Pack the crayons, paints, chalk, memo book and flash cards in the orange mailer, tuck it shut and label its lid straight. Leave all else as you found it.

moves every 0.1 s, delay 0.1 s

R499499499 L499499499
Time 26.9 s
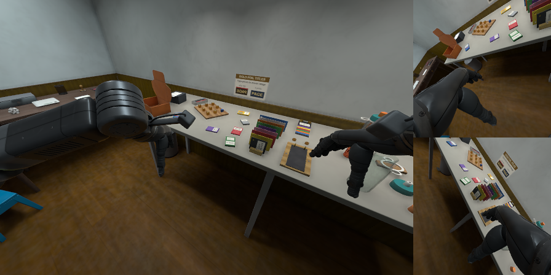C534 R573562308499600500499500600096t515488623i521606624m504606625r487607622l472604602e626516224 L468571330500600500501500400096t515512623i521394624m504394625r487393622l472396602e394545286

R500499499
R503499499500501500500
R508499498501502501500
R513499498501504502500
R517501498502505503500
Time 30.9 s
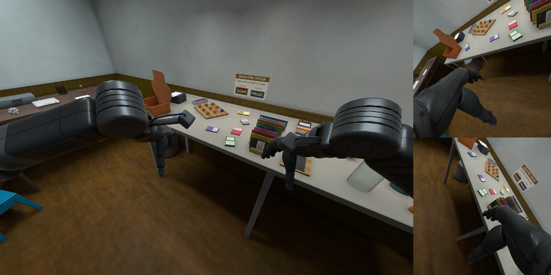C534 R544575319500600500482500598096t515488623i521606624m504606625r487607622l472604602e614563278 L468571329500600500501500400096t515512623i521394624m504394625r487393622l472396602e394545285

R449501484501501500500e469473530
R449501483e466468528
R449501483e463466526
R449501484e460463523
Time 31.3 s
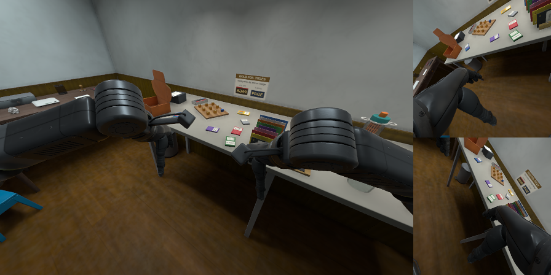C534 R526576314500600501483499599096t515488623i521606624m504606625r487607622l472604602e605555287 L468571329500600500501500400096t515512623i521394624m504394625r487393622l472396602e394544285

R450501485500501500500e456467522 L500499499
R449501484e452469520
R453501485e453472515
R469500490
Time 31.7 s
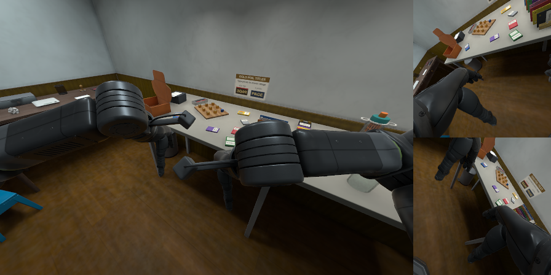C534 R504577307501600501484499599096t515488623i521606624m504606625r487607622l472604602e583539297 L468571329500600500501500400096t515512623i521394624m504394625r487393622l472396602e394544285

hold
R500499498
hold
hold
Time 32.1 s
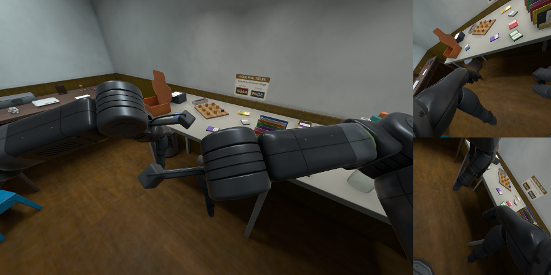C534 R499577306501600501484499599096t515488623i521606624m504606625r487607622l472604602e580537298 L468571329500600500501500400096t515512623i521394624m504394625r487393622l472396602e395544285

hold
R500499499
B504502497
B510505493
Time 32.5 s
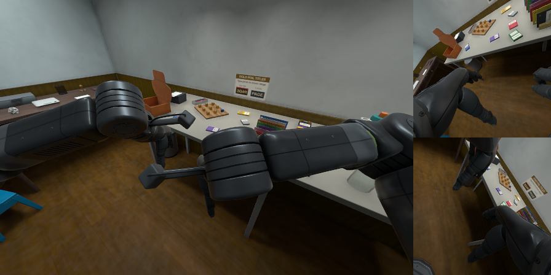C534 R499577306500600501484499599096t515488623i521606624m504606625r487607622l472604602e580537298 L468571329500600500501500400096t515512623i521394624m504394625r487393622l472396602e394544285

B517508488
B524511483
B532514477
B539517472
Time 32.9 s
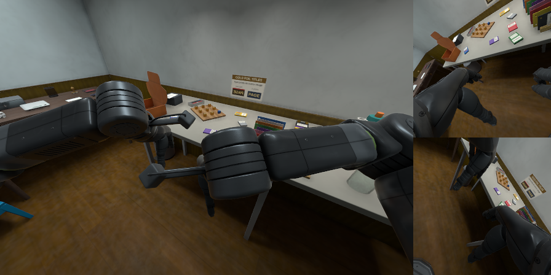C534 R499577306500600501484499599096t515488623i521606624m504606625r487607622l472604602e580537299 L468571330500600500501500400096t515512623i521394624m504394625r487393622l472396602e394545286

B544520469
B549522465
B554523462
B558524459
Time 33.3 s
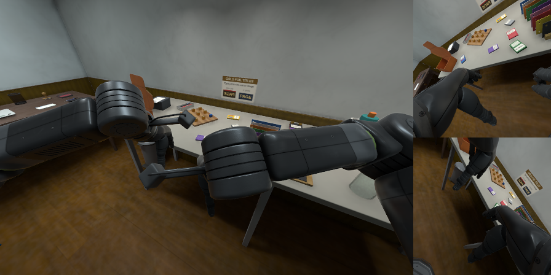C534 R499577306500600501484499599096t515488623i521606624m504606625r487607622l472604602e580537297 L468571330500600500501500400096t515512623i521394624m504394625r487393622l472396602e395545282

B561526457
B563527455
B564528454
B566528453
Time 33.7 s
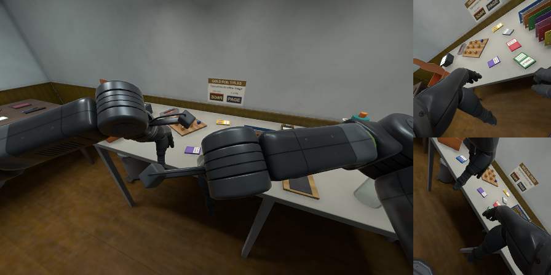C534 R499577306500600501484499599096t515488623i521606624m504606625r487607622l472604602e580537296 L468571330500600500501500400096t515512623i521394624m504394625r487393622l472396602e395545280

B566528454
B564527455
B562526456
B560526457
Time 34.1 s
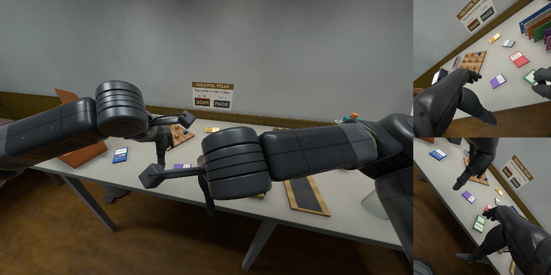C534 R499577305500600501484499599096t515488623i521606624m504606625r487607622l472604602e581537295 L468571329500600499501499400096t515512623i521394624m504394625r487393622l472396602e395544280

B558525459
B552523463
B547520467
B542519470
